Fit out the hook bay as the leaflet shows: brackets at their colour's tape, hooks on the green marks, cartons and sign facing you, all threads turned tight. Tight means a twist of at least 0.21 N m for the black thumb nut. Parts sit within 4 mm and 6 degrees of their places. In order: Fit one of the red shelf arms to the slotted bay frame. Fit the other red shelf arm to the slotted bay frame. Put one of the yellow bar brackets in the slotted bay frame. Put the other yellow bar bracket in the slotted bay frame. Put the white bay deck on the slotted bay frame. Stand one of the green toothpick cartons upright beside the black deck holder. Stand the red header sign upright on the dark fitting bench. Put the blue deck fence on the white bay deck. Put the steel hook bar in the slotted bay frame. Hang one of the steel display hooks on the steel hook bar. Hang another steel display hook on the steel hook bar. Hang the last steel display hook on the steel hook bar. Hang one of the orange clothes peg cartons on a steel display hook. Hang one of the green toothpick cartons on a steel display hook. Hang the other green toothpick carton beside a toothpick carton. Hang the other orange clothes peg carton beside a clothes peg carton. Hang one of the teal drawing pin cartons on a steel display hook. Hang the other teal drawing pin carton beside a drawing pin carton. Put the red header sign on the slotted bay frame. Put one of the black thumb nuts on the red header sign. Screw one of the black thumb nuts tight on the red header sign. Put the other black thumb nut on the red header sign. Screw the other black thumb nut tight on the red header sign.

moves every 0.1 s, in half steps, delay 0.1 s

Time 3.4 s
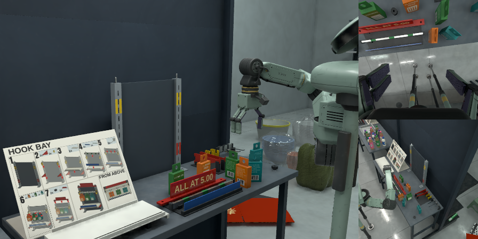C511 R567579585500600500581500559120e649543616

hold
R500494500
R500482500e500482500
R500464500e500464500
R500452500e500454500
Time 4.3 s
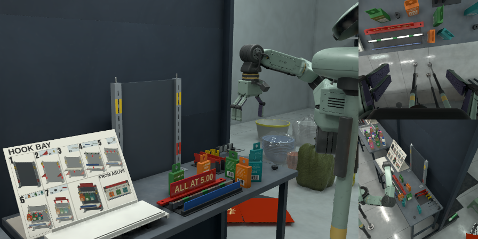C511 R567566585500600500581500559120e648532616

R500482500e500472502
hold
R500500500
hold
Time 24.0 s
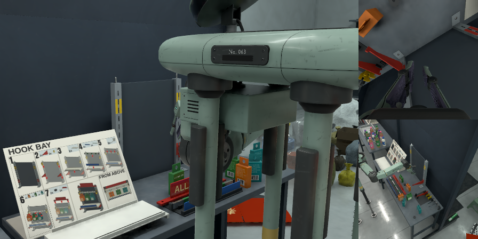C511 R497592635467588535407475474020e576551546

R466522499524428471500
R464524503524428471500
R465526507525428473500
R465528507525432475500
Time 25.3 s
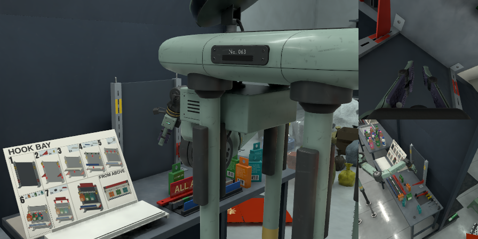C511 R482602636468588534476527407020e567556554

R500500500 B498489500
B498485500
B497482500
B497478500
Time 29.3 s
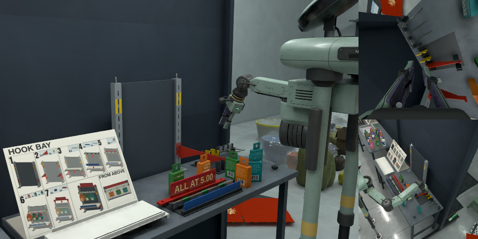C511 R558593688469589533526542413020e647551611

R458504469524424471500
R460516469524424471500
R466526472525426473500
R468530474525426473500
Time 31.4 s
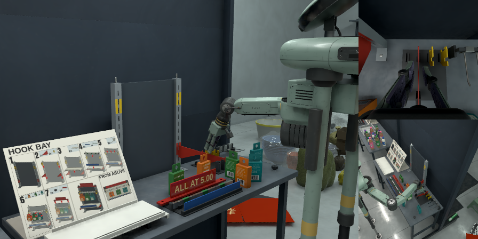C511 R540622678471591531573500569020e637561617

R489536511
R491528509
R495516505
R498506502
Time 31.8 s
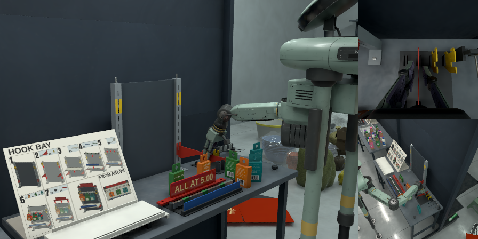C511 R537631681471591531573500569020e634565619

hold
hold
R500500500500502500480
hold
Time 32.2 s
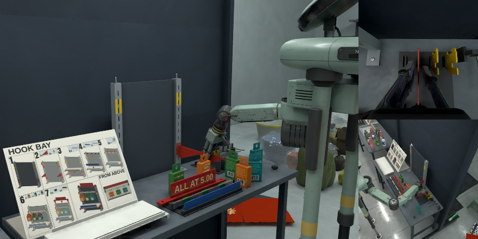C511 R537632681471591531573500568020e634566619

hold
hold
hold
hold
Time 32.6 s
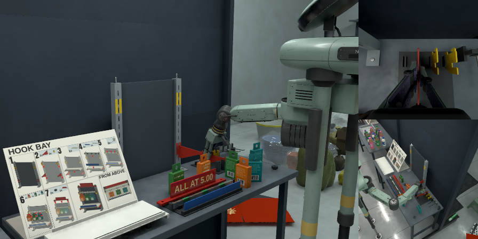C511 R537632681471591531573500568003e634566619

hold
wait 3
R500472500
R500442500
R497412496
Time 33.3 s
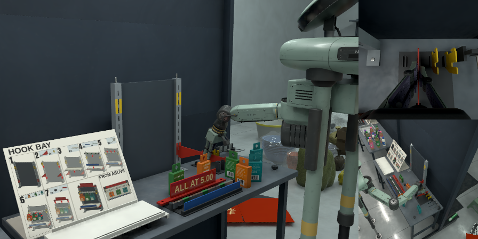C511 R537632681471591531573500568002e634565619

R493398491
R486390484
R476398473
R462412455
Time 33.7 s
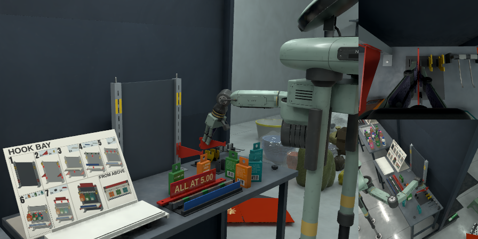C511 R536609679471590531573500568002e633554618

R448432440
R438458430e468472504
R431482420498498500500
R429500419
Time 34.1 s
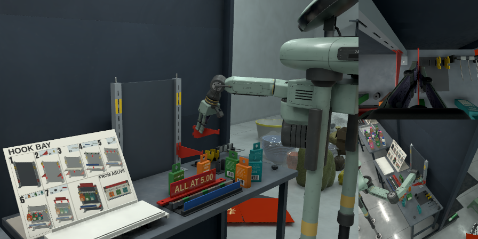C511 R525594667471591531573500568002e628545618

R425512419
R426532429
R427548439
R430562447
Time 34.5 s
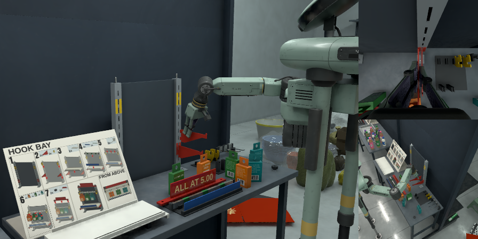C511 R509597650471591531573500568002e617543621

R431568449
R435568450
R439566452
R451550462
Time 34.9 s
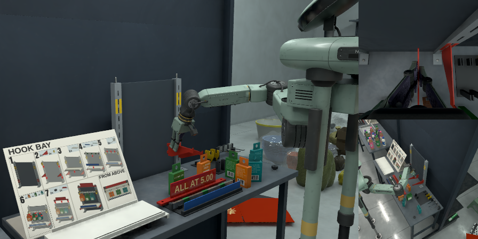C511 R495612639471591530573500568002e602547623

R466532474
R484514488
hold
hold
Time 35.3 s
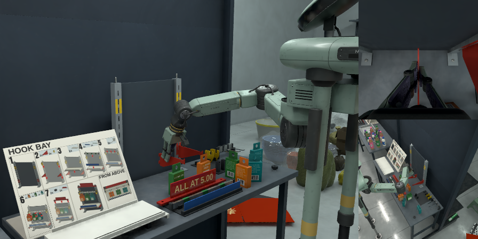C511 R487620633471591530573500568002e593551624

hold
B500502501
B500506502
R500498498 B499509502
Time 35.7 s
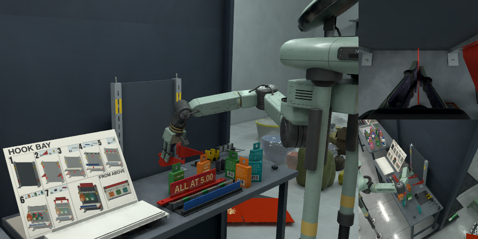C511 R486620633471591530573500569002e593551624

B499508501
hold
hold
hold
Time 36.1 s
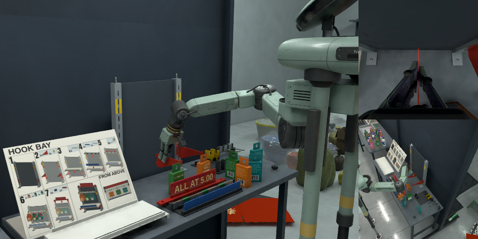C511 R484619630471591530573500569002e591551621

hold
hold
R490480489
R479464477
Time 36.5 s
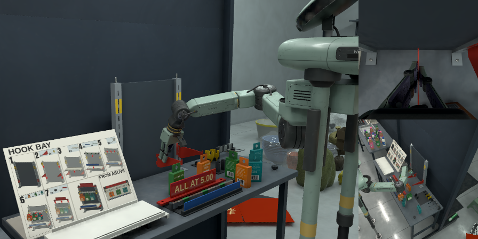C511 R484620630471591530573500569002e591551621

R460460457
R446470445
R435482434
R435496434
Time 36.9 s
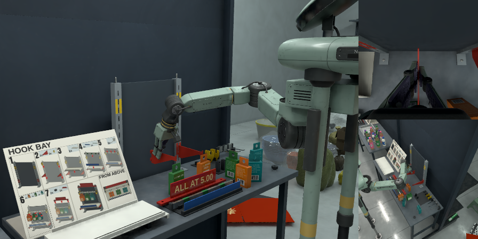C511 R476612622471591530573500569002e582547619

R433506434
R435510434500498500500
R437512436
R440510443
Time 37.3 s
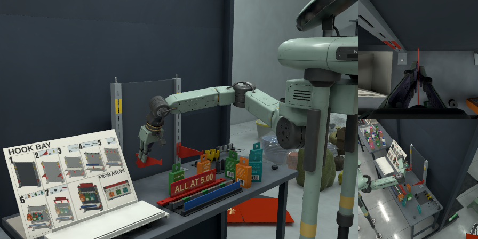C511 R462613608471591530572500569002e566547615

R450506458
R467504476
R485502490
hold
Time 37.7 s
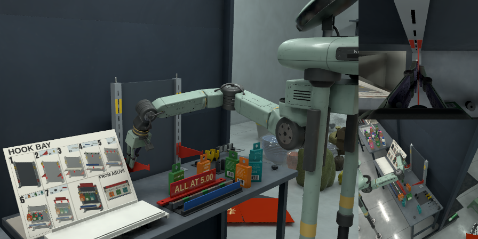C511 R451615598471591530572500569002e554549609

hold
hold
hold
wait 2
R493498511
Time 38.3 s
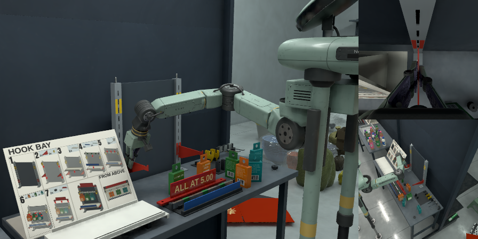C511 R451615598471591530572500569002e553549609

R487498520
R486500516
R491500505
R492500497
